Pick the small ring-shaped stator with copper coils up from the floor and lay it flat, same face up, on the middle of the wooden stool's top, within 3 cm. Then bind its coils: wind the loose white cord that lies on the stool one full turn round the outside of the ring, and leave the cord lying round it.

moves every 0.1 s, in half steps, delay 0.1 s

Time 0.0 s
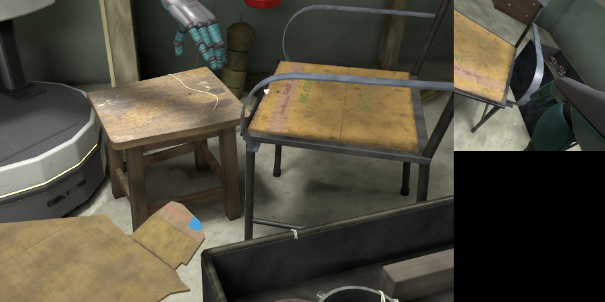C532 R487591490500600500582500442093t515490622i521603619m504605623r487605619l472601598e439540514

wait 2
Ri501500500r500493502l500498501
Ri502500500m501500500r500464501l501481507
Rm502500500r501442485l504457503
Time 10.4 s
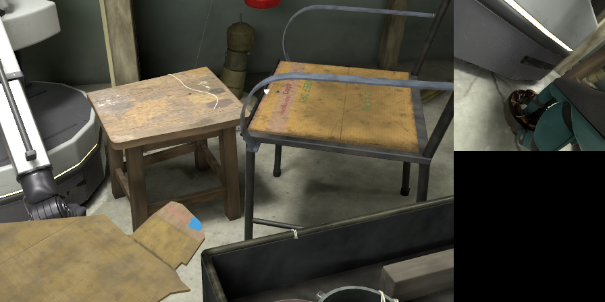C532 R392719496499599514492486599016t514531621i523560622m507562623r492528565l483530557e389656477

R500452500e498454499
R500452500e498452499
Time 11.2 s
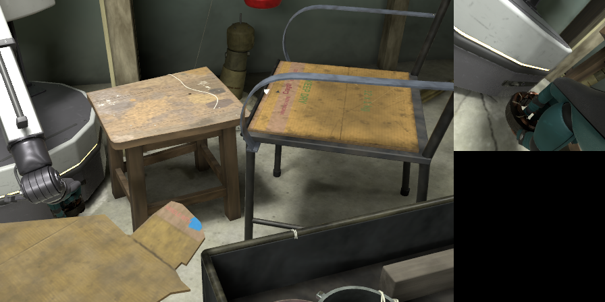C532 R392699495499599514492486599016t514530622i523561622m502561623r492529564l484531556e389636476

hold
Rt505538479
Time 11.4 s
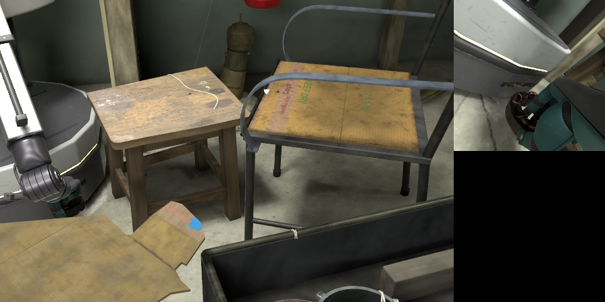C532 R392698495499599514492486599016t514530622i523561622m502561623r492529564l484531556e389635476

hold
hold
R503470502502502501500
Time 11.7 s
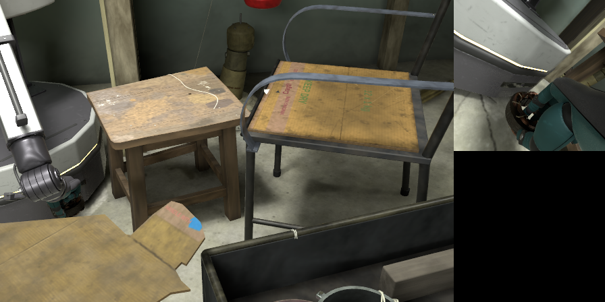C532 R392698495499599514492486599016t514530622i523561622m502561623r492529564l484531556e389635476

R508440506502506501500
R513416509503512502500
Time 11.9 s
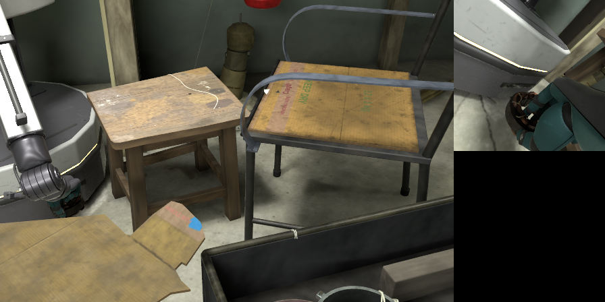C532 R393694496498599514493486599016t514530622i523561622m502561623r492529564l484531556e389630477

R516402511503518502500
R516394511503520502500
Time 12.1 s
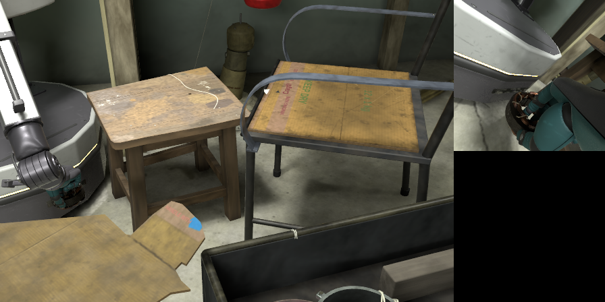C532 R394685497498599514498486599016t514530622i523561622m502561623r492529564l484531556e389621478

R515392513503520502500
R516394511504522505500t504538479m503481490
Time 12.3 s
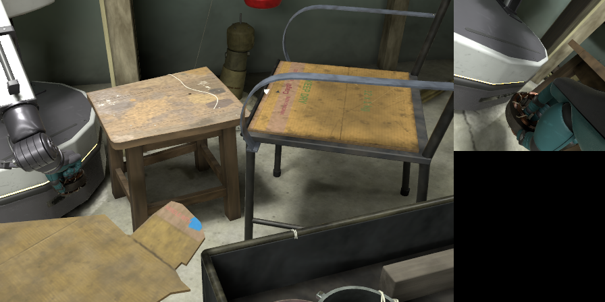C532 R396673498499599515506485599016t514530622i523561622m502561623r492529564l484531556e388610480

R515394510504522505500
R515396510503520502500
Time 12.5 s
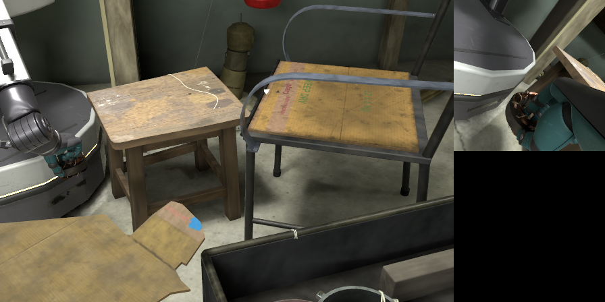C532 R398662500498599515515485598016t514530622i523561622m502561622r492529564l484531556e387600482

R515396513503520502500
R516396511505522503500
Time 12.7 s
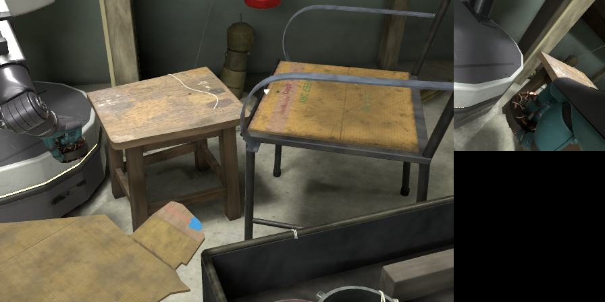C532 R399653500498599516520485597016t513529622i523561622m501561622r492529564l484531556e386596483

R518396513505522503500
R528402519503520502500
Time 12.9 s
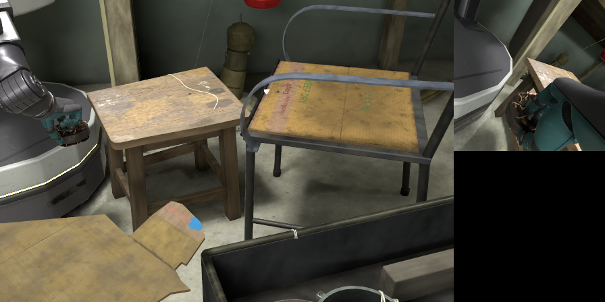C532 R401639502498599517530484594016t513529622i523561622m501561622r492529564l484531556e385581485

R538410529503520502500
R557428537503520502500
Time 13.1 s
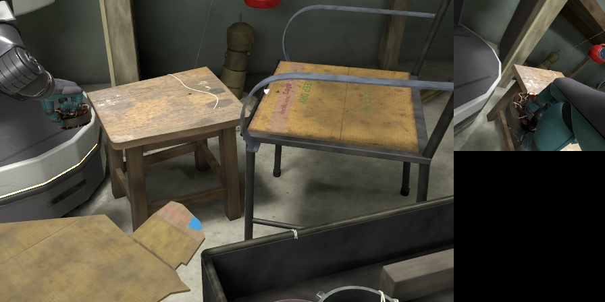C532 R405629505498598517537485591016t513529622i523561622m501561622r492529564l484531556e386573489

R574450544503520502500
R582476550503520502500t505539479i498482494m504481489
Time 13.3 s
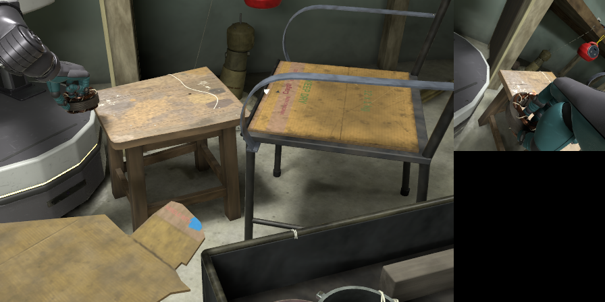C532 R409623508498598518543485589016t513529622i523561622m501561622r492529564l484531556e388570491

R586494555503522502500
R585506560504522501500
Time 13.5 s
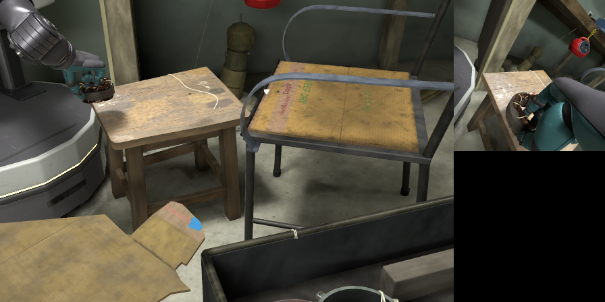C532 R418620513498598518549485586016t513529622i522561622m501561622r492529564l484531556e393568496

R582510564504520501500
R578512569503520500500
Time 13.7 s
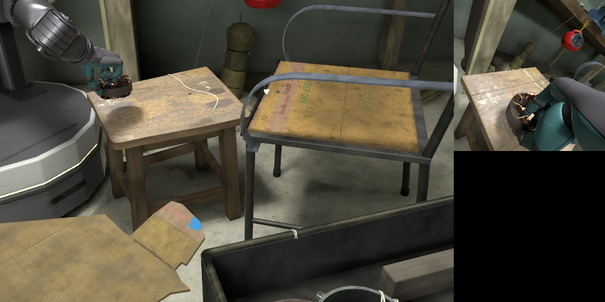C532 R428621520497598519556485581016t513529622i522561622m501560622r492529564l484531556e399568501

R577512571502522501500
R574516572502522501500
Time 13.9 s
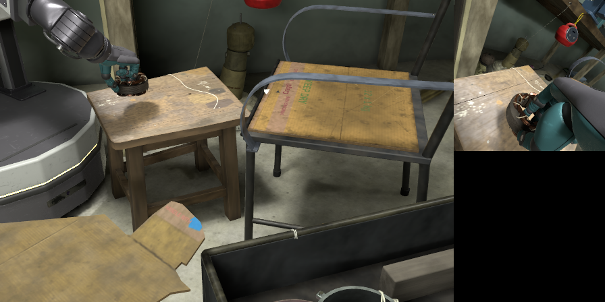C532 R436623527498598520562486577016t513529622i522561622m501560622r492529564l484531556e404570508

R570522568503522500500
R555536551504516498500
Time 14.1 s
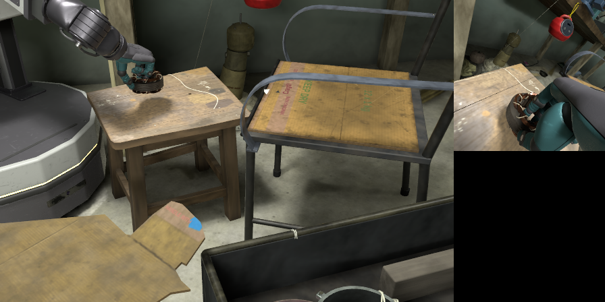C532 R444624535498598520569487572016t513529622i522561622m501560622r492529564l484531556e410571515

R537546531
R521546515501502498500
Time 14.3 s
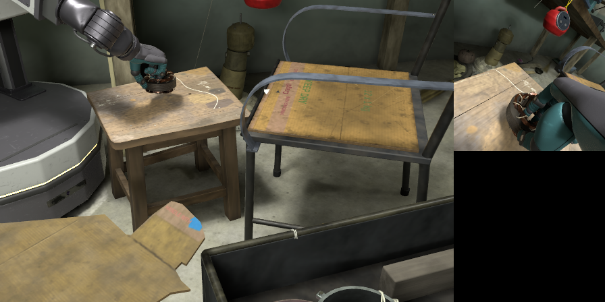C532 R451628541498598521573487567016t513529622i522561622m501560622r492529564l484531556e414574520

R508536506t504539479m504480489
R502526501
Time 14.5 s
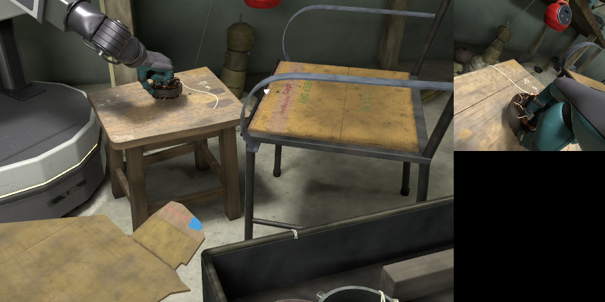C532 R453634543498598522574486566016t513529622i522561623m501560622r492529564l484531556e416579522

R501516498
Rt506539479m501482491
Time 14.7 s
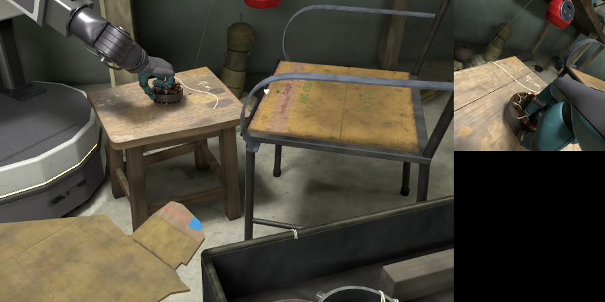C532 R454637544499598522574486566016t511530621i522560622m505561622r492529564l484531556e416582522

hold
Rt508538479m498486493
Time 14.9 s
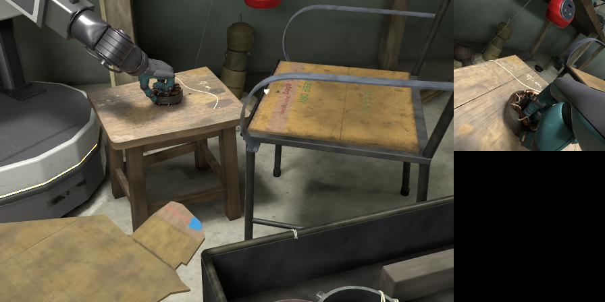C532 R454638544499598522574486566013t509531621i523559622m511561622r492529564l484531556e416583522

hold
Rt513537480
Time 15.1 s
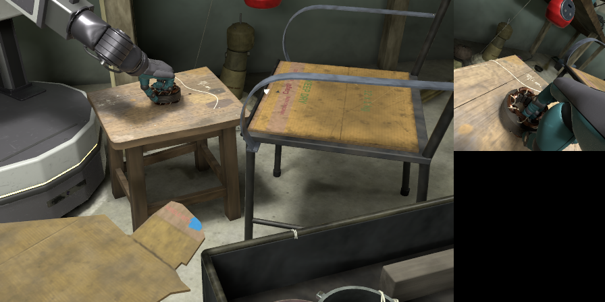C532 R454638544499598522574486566012t506532620i523558622m511562623r492529564l484531556e416583522

R500500500t515536480m495483491
R501504498
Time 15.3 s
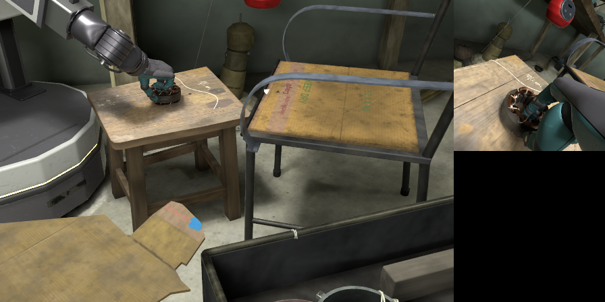C532 R454638544499598522574486566012t506533620i523558622m510562623r492529564l484531556e416583522

R500504497t516537480m496481491
R501496498
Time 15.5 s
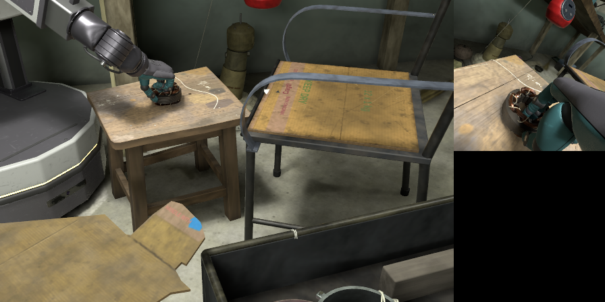C532 R454639544499598522573486566013t507532620i522558622m507562623r492529564l484531556e416583522

Rt516537479m498480490
R500498500
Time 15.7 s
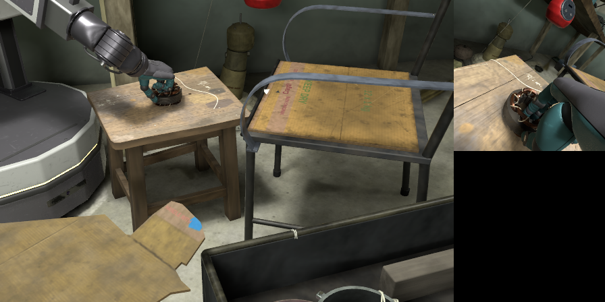C532 R454638544499598522573486566014t509531621i522560622m505561623r492529564l484531556e416583522

hold
hold
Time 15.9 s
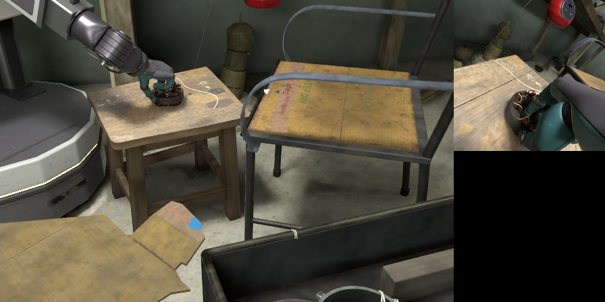C532 R454638544499598522573486566016t515530622i522561622m501560622r492529564l484531556e416583522

hold
R501500498t505538481i499483494
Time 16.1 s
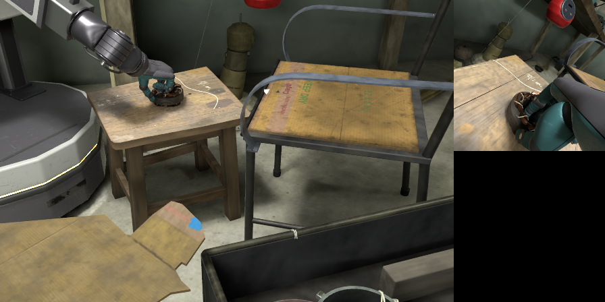C532 R454638544499598522573486566016t516529622i522561622m501559622r492529564l484531556e416583522

R501500498498500499500t502518494i500492498m503493497r500500499
Rt499500500i500501500m500501500r500500499
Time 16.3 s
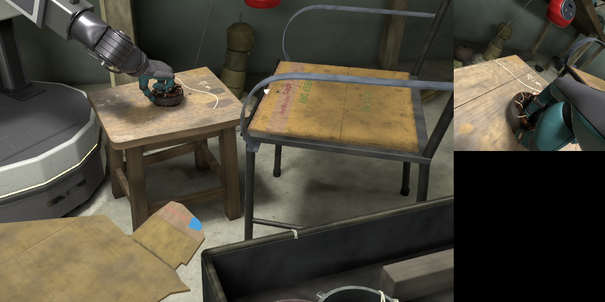C532 R454638544499598522573486566016t516529622i522561622m501559622r492529564l484531556e416583522

Rt500499500r499500500
Ri500501500m498501500r499500500
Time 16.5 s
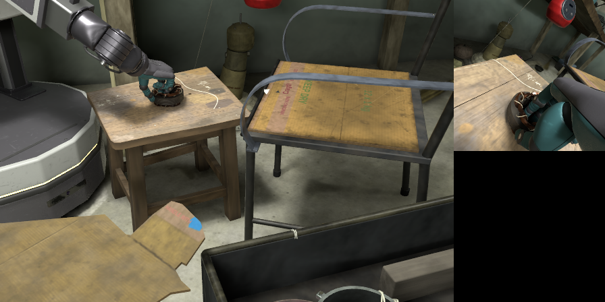C532 R454638544499598521573486567017t517528622i522562623m503560622r493529564l484531556e416583522

Rt500500499m499500500r500500499
Rt499499499i500502500m499501499r500500499
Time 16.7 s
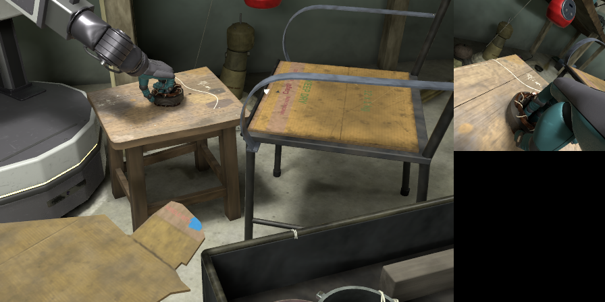C532 R454638544499598521573486566021t517526622i522563623m501562623r492529565l484531556e416583522

Rt499495499i500506500m500506500r500500502l500500502
Rt499495500i501510500m502510500r500500503l499500505
Rt499498500i501507500m504509500r499502509l499501510
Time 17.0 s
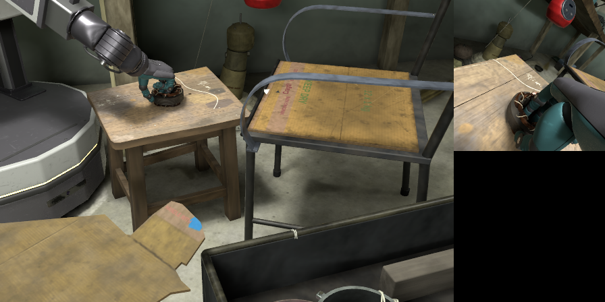C532 R454638544499598521573486566024t516525622i522565623m500564622r492529565l483531557e416583522

Rt499501500i501502500m503503500l499501507
R498488499i501499500m503500500r499501505
